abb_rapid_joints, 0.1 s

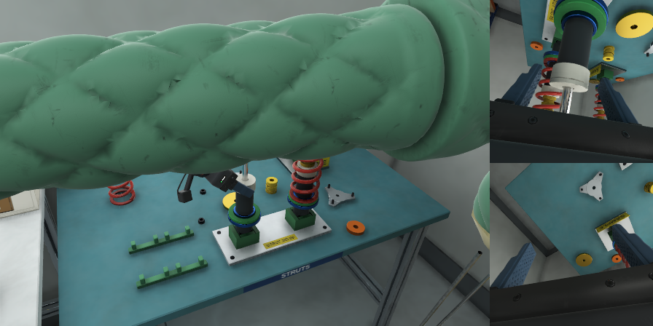R joints 91 40 -98 122 -93 84 -83, 627 -73 381, 0 0 -100, 25 97 0, 106. L joints 86 86 -121 121 121 -32 108, 539 390 214, 18 -68 -71, 97 26 0, 78. Torso joints 814. Camera -136 605 744, 79 -27 -55, -31 -95 2
T_ROB_R: MoveAbsJ [91.4,39.9,-97.5,121.5,-92.9,83.7,-83.5], vmax, fine, tool0;
T_ROB_R: g_MoveTo 105.7;
T_ROB_L: MoveAbsJ [86.1,85.8,-120.6,120.6,120.6,-31.6,108.0], vmax, fine, tool0;
T_ROB_L: g_MoveTo 77.6;
Set_torso [813.7];

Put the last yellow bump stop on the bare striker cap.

T_ROB_L: MoveAbsJ [86.2,89.6,-118.1,118.8,124.3,-37.5,102.9], vmax, fine, tool0;
